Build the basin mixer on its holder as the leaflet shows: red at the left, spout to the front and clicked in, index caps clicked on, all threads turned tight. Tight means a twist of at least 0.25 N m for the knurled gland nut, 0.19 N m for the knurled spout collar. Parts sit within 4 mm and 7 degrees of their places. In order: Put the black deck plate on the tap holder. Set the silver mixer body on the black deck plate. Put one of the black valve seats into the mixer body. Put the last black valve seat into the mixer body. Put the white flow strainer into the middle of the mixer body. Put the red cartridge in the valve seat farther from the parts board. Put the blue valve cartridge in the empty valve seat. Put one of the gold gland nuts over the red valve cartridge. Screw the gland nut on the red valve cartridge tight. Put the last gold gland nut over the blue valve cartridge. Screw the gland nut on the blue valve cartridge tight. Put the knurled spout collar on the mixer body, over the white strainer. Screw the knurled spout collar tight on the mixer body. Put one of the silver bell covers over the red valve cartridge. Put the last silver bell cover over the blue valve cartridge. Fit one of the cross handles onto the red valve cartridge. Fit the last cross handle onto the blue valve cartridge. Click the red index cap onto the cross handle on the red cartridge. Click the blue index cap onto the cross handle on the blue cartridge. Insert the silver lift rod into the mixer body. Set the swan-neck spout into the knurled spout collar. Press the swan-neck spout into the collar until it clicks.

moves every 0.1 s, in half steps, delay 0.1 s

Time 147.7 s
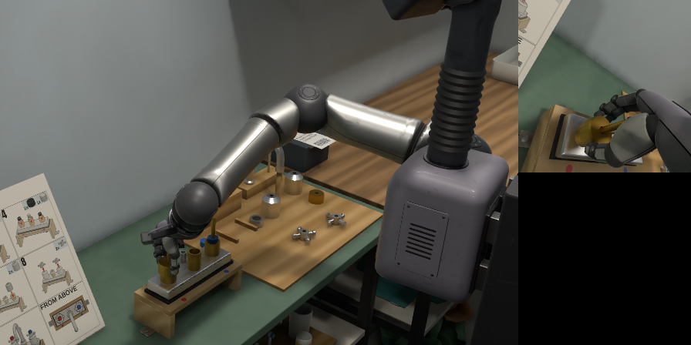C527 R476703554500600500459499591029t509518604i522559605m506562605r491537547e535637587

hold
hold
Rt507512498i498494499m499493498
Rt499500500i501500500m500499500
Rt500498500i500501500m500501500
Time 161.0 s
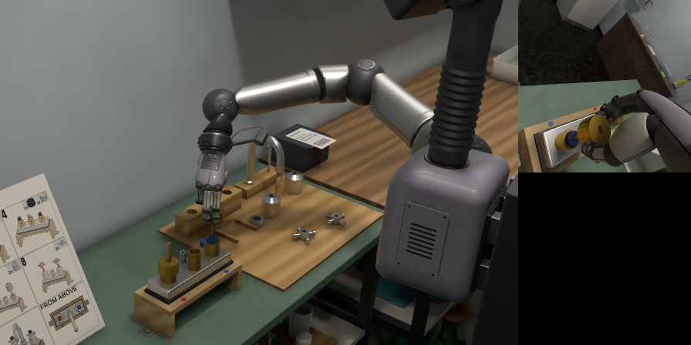C527 R495689579500600499487499401030t513517604i520560605m505560606r491536547e565636624

Re499566507
hold
hold
hold
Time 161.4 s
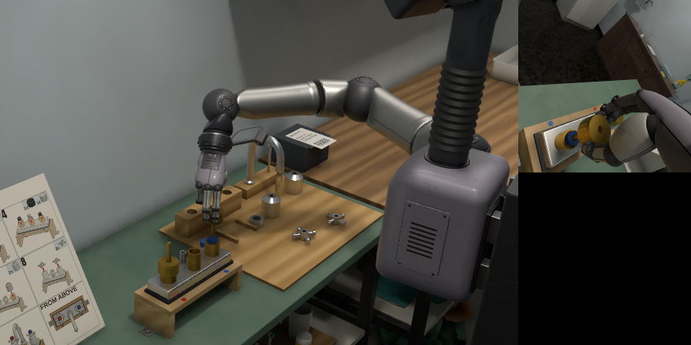C527 R495689579500600499487499401030t513517604i520560605m505560606r491536547e565645625

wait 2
R501500496
R501512496t502519495i499491498m500492497
R503528497t502520495m500491497
R501544498
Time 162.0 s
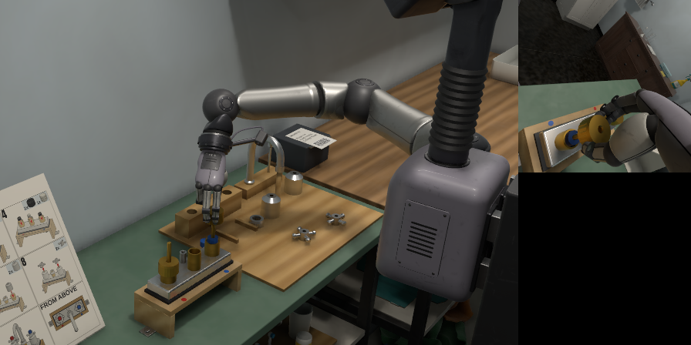C527 R495690579500600499486500401030t513517604i520560605m505560606r491536547e565646625

R501554498i498490498
R501552498
R500546497e497528497
R500534497
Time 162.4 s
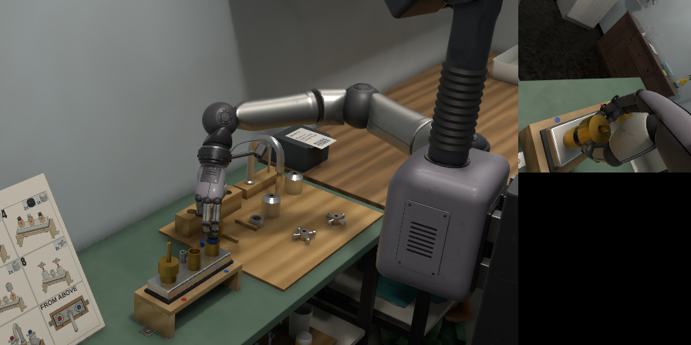C527 R495697579500600499486499401030t513517604i520560606m506559605r491536547e565649625

R500526497500508500500
R501516498501544498500
R501508498503586500500
R503500497503614500500e560464530
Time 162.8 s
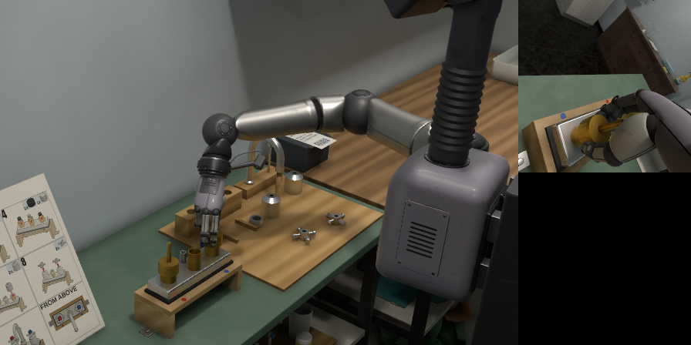C527 R495702579501600500481500402030t512517604i520560606m506559605r491536547e566652625

R503500497500622500500e557444525
R503500497499620502500
R503500497499614502500
R503500497499612502500
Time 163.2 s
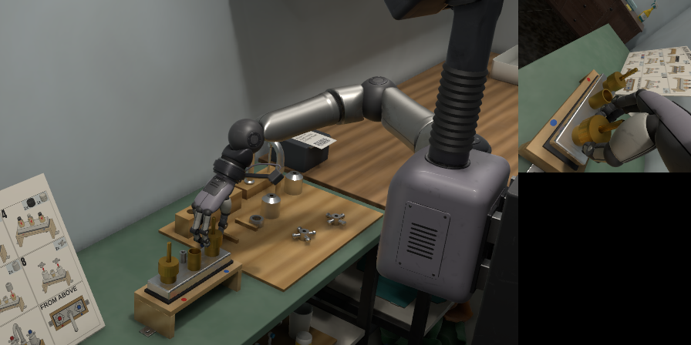C527 R495703579501600501428502431030t512517604i520560606m506560605r491536547e574645629

R503500497499616502500
R501500496499622502500e470492486
R501500496502632501500
R501500496502640501500t505519495m499490497
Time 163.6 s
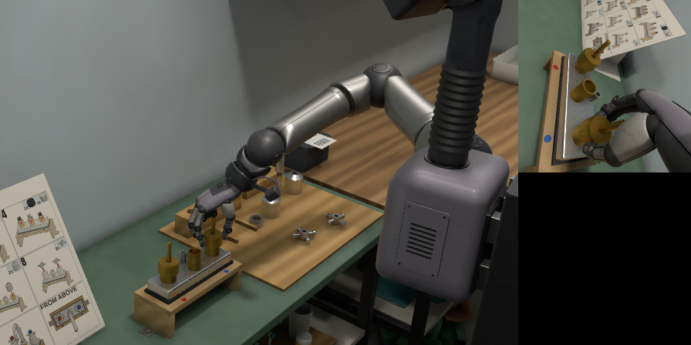C527 R495703579502600500401502485030t511517604i520560606m506560606r491536547e574638629

R501500496503646503500e406506448
R501500496503648503500
R501500496503650503500e398518428
R499500494503650500500t504518496e402502418
